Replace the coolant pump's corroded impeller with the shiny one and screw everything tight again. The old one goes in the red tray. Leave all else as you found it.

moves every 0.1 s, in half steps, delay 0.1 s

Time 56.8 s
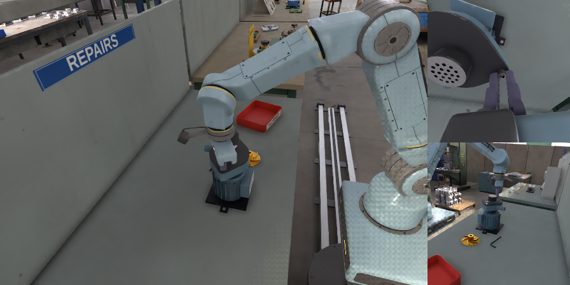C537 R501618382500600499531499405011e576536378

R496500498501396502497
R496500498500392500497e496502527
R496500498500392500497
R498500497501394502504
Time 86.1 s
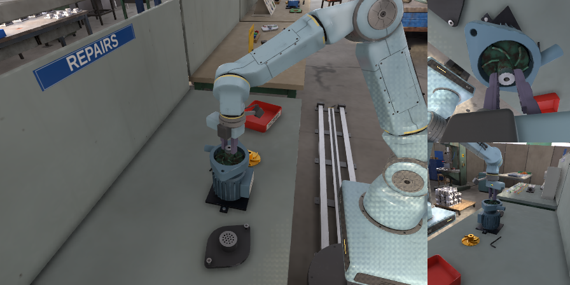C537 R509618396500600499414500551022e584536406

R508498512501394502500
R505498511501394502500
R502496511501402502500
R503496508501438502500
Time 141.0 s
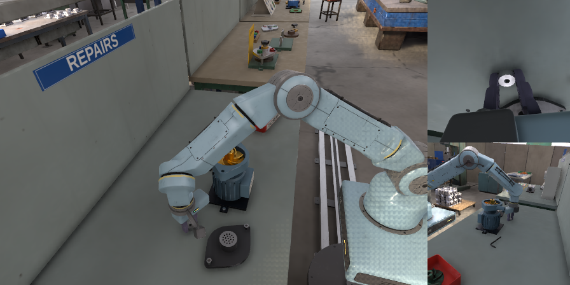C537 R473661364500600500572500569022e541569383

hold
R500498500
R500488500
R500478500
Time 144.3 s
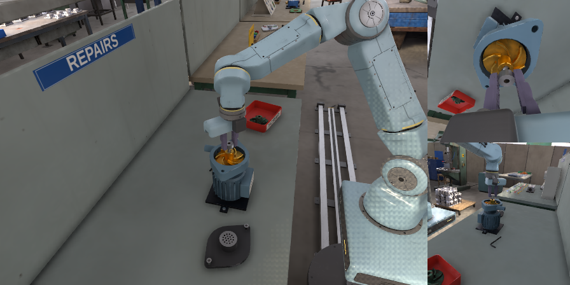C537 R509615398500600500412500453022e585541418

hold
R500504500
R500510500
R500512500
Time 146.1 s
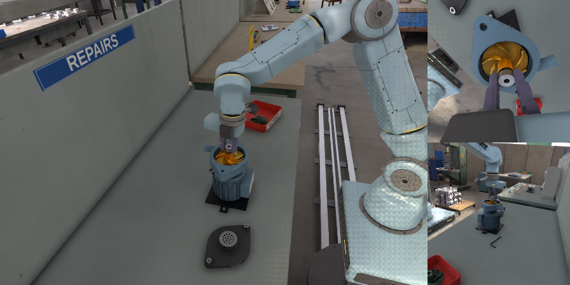C537 R508617395499600500426499567022e584537406

R494504495498608497500
R495504496498608497500
R494504499498610497500e490500482
R496504501498608497500
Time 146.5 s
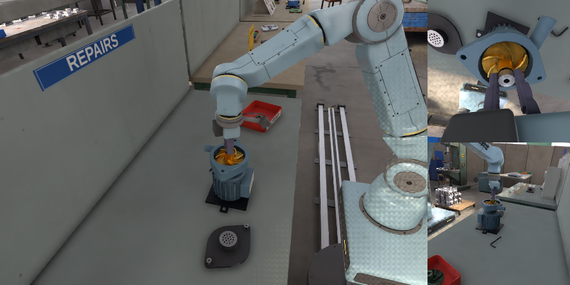C537 R506617394499600501498499600022e582536401

R496504501498608497500
R497504502498610497500
R498504504496608498500
R499504506496608498500
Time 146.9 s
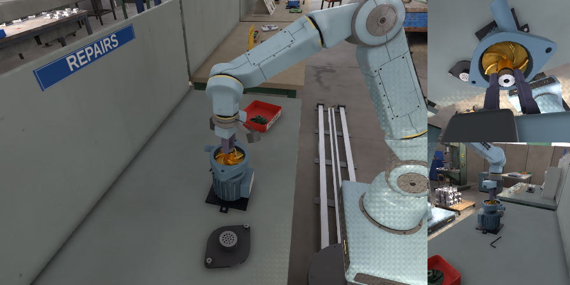C537 R505617395499600501564500577022e580536397

R500504507496608498500
R502504506496610498500e496500491
R504504507497610499500
R504502507499610498500
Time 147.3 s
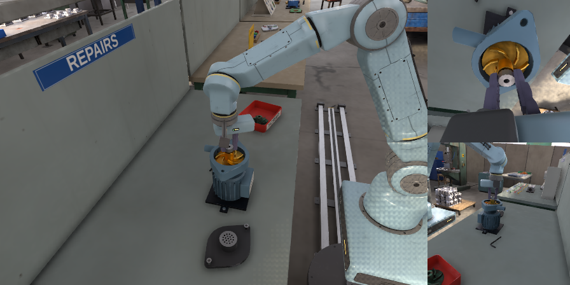C537 R504617398500600501600501496022e579536393

R506502505499608498500
R508502504497608499500
R509502503497608499500
R509502503499606498500
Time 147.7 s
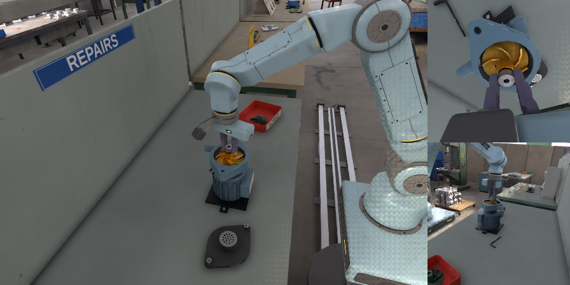C537 R505617400500600500565501424022e579535388

R510502500499606498500e504496488
R512502499499606498500
R509502499499574498500
R503502498500532500500
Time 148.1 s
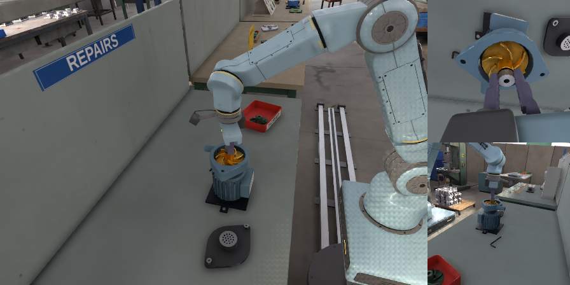C537 R507617400500600500494500400022e580534385

hold
hold
R500498500497500499510
R499496503499492498509
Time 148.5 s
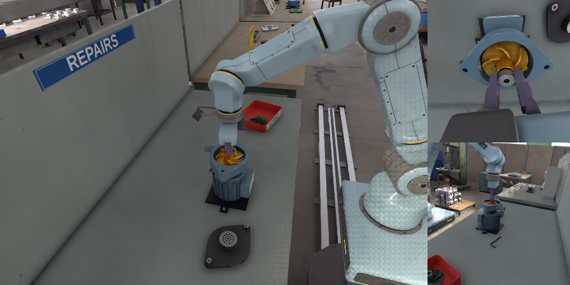C537 R508617400500600500486500401022e580534385

R495496503500454500500
R489498505501416502500
R487500502498396501500
R487502495500394500500
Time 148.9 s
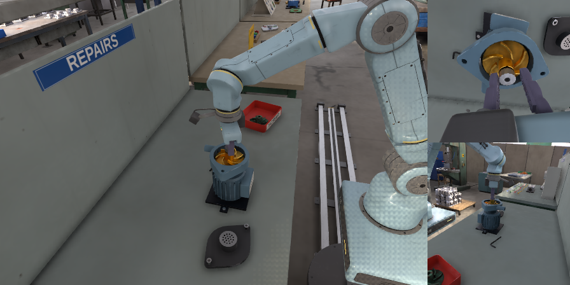C537 R506617401500600500528500404031e579535388

R487502492500390500500
R490500490500392500500
R492500488500390500500
R495500486501390502500e501504523
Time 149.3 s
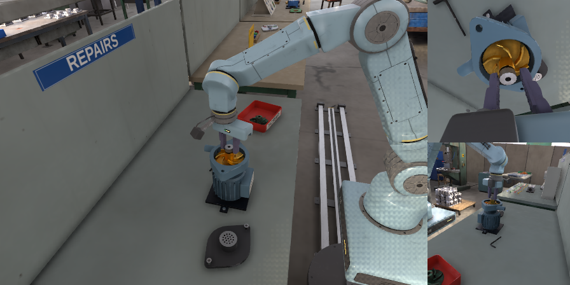C537 R504617399500600500590500456031e578536391

R498500487499392503500
R503500486500392500500
R504500485500390500500
R505502487500390500500
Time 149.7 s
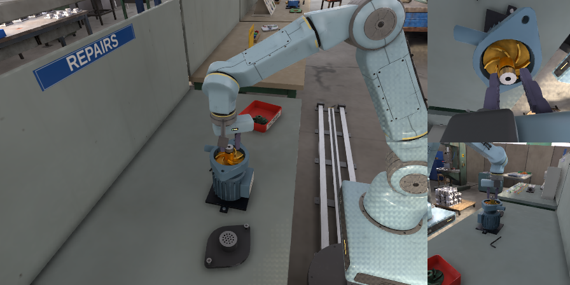C537 R503617396500600500593500538031e579536395

R509500489501392502500
R512500489501390502500
R513500494500390500500
R513500498500392500500e511502527
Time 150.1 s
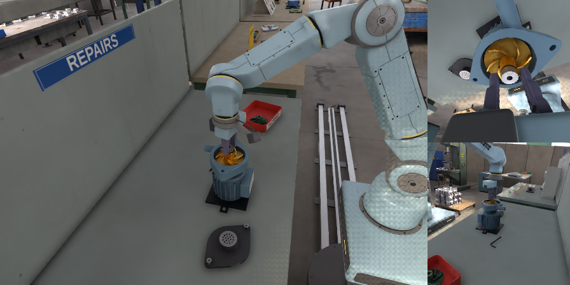C537 R506617393500600500535500594031e581536399

R514500500501396502500
R514500503499398503500
R512500504500396500500
R511500509500396500500
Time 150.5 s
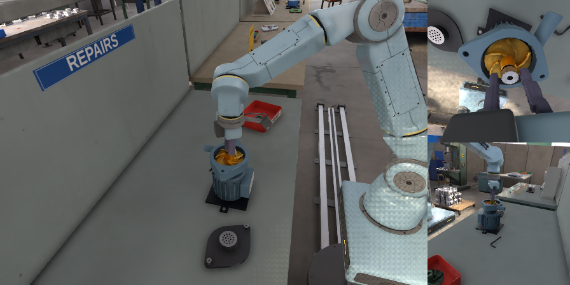C537 R509617393500600500457500590031e584536404

R508500509501396502500
R508500512499396503500
R506500513498396501500e506510537
R502500513500398500500e501514540
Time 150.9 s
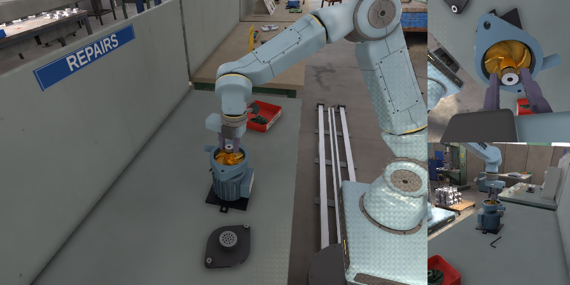C537 R510617396500600500406500533031e585538411

R496500512501396502500e497518538
R494500509501410502486
R495500506500448500500
R497500499500498500500
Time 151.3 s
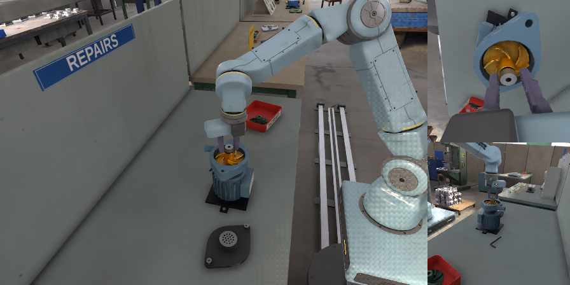C537 R510617398500600500405500469031e585541416

R501500494500552500500
R502500492499590498500
R500502490499606498493
R498502489499610498504
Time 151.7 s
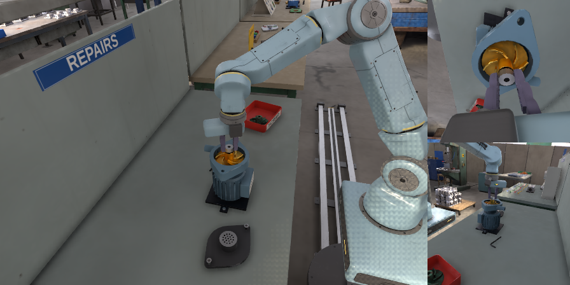C537 R509617397500600500400500507022e584539411

R498502489501608497500e495490472
R497502492501610497500e495492475
R496502493499608498500e494494473
R494502495499608498500e492496474
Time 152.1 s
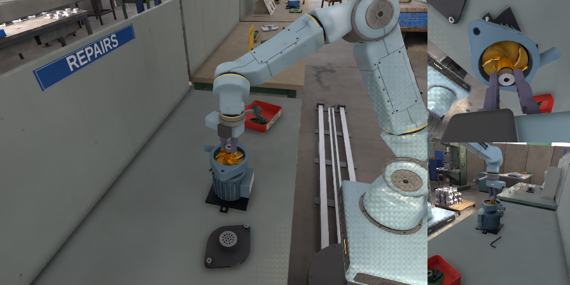C537 R508617395499600500437499577022e583537405

R495502496498608497500
R494502499498606497500
R494502499498608497500
R496502501498608497500
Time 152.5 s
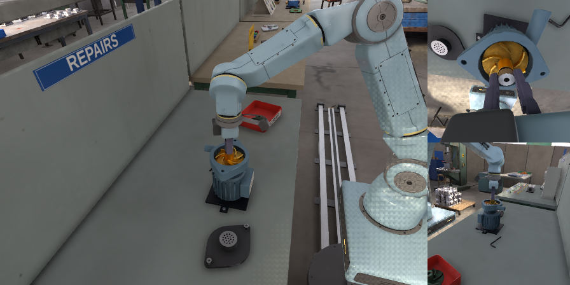C537 R506617395499600501512499599022e581536400

R497502502498610497500
R498502504498610497500
R499502506498608497500e494502487
R499502506499610498500
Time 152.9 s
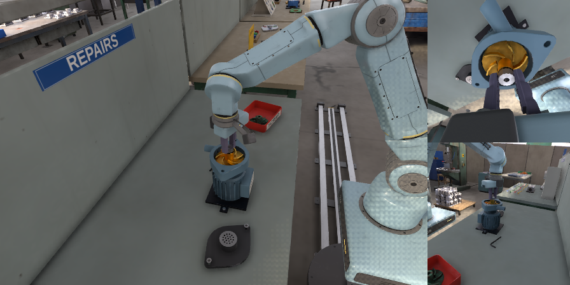C537 R504617396499600501580500559022e580536395

R502502506499610498500
R504502507497610499500
R504502507497612499500
R506502505499610498500
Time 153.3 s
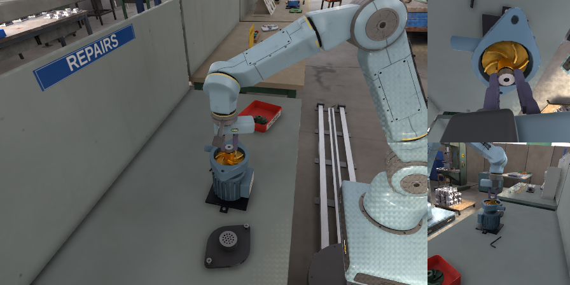C537 R504617398499600501598501481022e579536391

R508500504499608498500e501498487
R509500503497608499500
R509500503497606499500
R510500500499608498500
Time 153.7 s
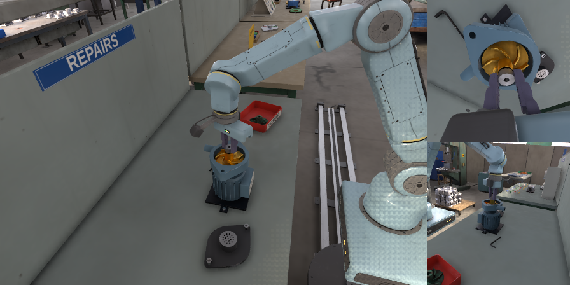C537 R506617400500600501554501416022e580535388

R512500499499608498500
R511500498497600499500
R506500498497566499500
hold
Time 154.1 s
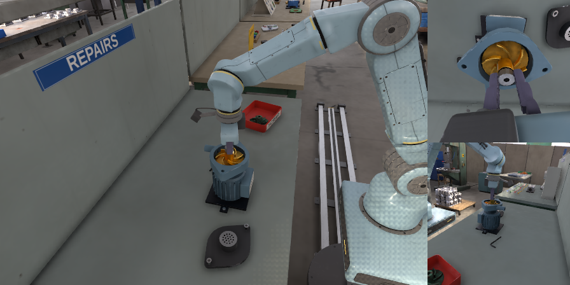C537 R507617400500600500487500401022e580534384

R502500499500504500500
hold
hold
R501500502500500500510
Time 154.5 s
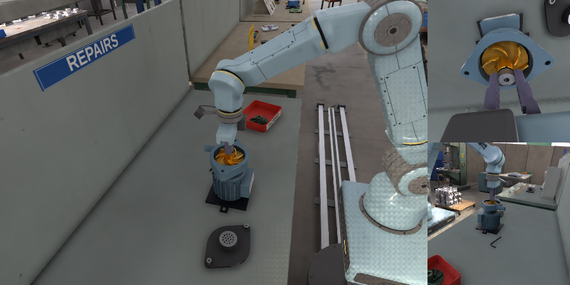C537 R508617400500600500476500403022e580534384

R499500503500492500509
R495500503500456500500
R489500505500416500500
R487500502500396500500e494506526
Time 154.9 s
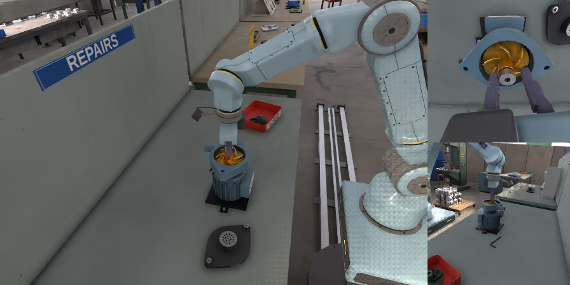C537 R507617401500600500509500400032e580535386

R486500497500392500500e495506528
R488500493500392500500
R489502491500392500500
R492502488500392500500
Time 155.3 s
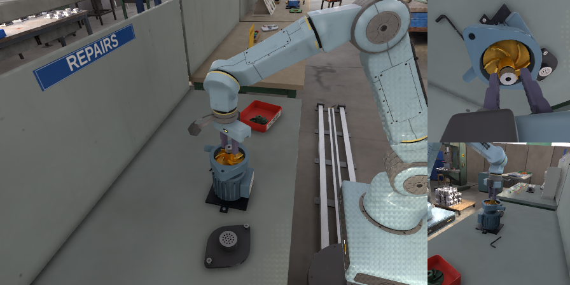C537 R504617399500600500579500438031e579536391

R494500487500390500500
R497500485498392501500
R500500486498392501500
R503500486501390502500
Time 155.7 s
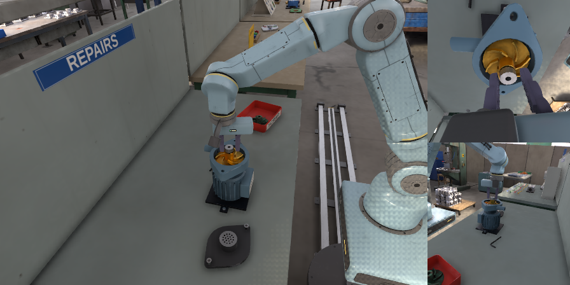C537 R503617396500600500599500517031e579536394

R505500487501390502500
R508500487500390500500e507500522
R510500490500392500500e508500526
R512500492501392502500
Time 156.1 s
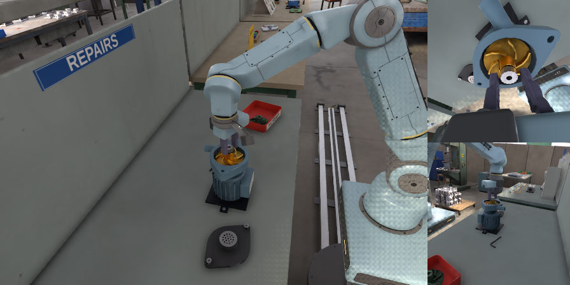C537 R505617394500600500554500584031e580536398

R514500495501392502500
R513500498501392502500
R513500501500394500500
R514500503500396500500
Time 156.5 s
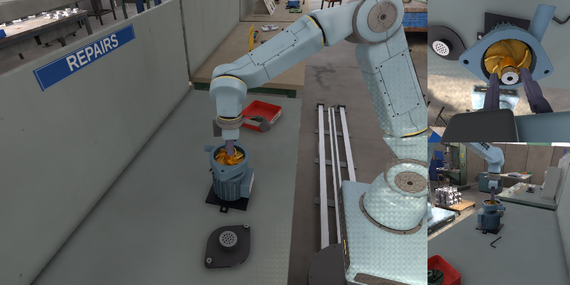C537 R508617393500600500475500597031e582536402

R512500507498396501500
R511500509499396503500e511506534
R510500510501396502500
R506500513501398502500
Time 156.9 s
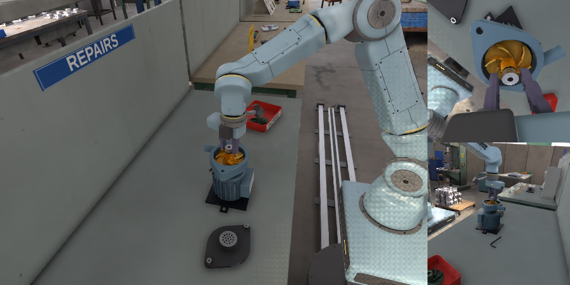C537 R510617395500600500413500550031e585537409

R502500513500396500500
R497500514500396500500
R494500509499414503485
R496500505498452501500
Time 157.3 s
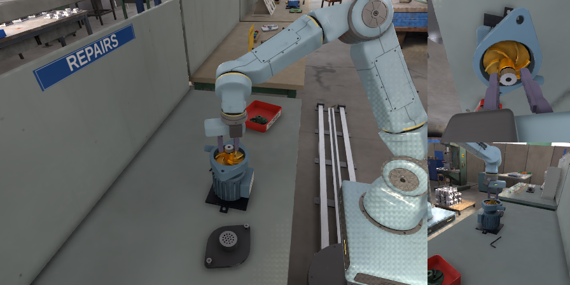C537 R510617397500600500403500478029e585540415

R497502499500504500500
R500502493502558499500e497494485
R500502490501594497500
R499502491499604498493
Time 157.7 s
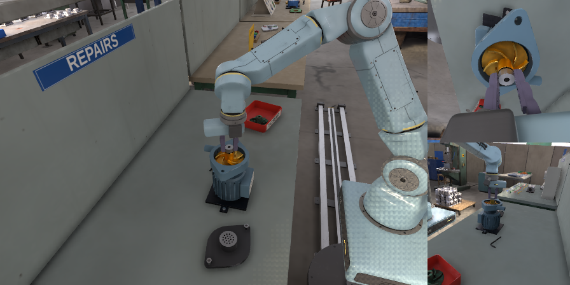C537 R509617397500600500401500511022e584539413

R498502489499606498504
R496502491499608498500
R496502493499608498500
R496502493498606497500
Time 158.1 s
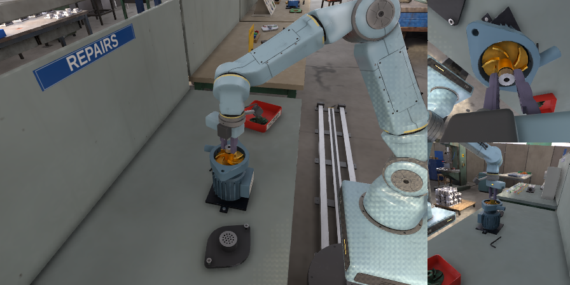C537 R508617395499600500439499579022e584537405

R494502495498608497500e491500480
R495502496498608497500e490500482
R494502499498608497500
R496502501498606497500
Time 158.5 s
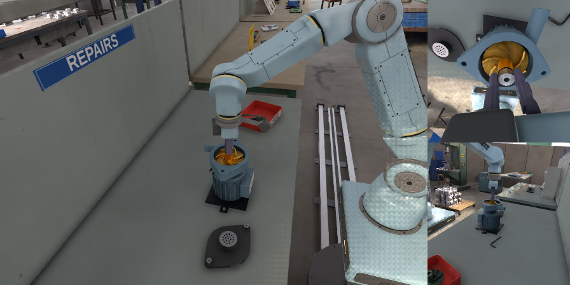C537 R506617395499600501515500599022e582536400

R497502502498608497500
R497502502498608497500
R498502504498608497500
R499502506498606497500e495502489
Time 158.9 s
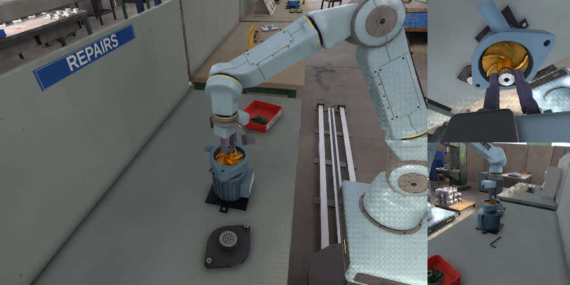C537 R504617396499600501582500557022e580536395

R502502506498610497500
R502502506499612498500
R504502507499610498500
R506502505497608499500
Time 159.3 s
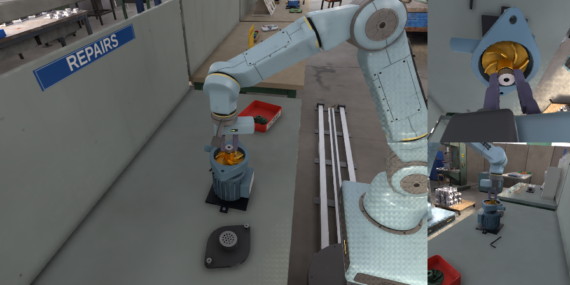C537 R504617398500600501598500478022e579536392

R506502505499608498500
R508502504499606498500
R509502503499604498500e504496488
R510500500497606499500e505496489
